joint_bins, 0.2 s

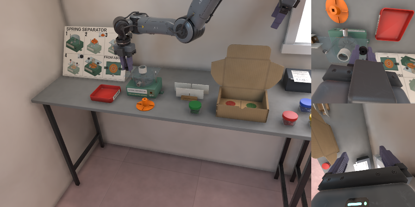R joints -10 12 -38 141 5 -106 150, 304 -57 335, 28 20 -94, 89 -43 17, 94. L joints 18 17 39 67 57 -92 51, 358 633 154, 0 0 -100, 50 86 0, 24. Torso joints 620. Base. Camera -763 559 697, 82 -4 -57, -9 -99 -7

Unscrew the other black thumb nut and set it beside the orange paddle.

128 128 128 128 128 128 128 255 113 125 139 146 91 122 77 45 128 128 128 128
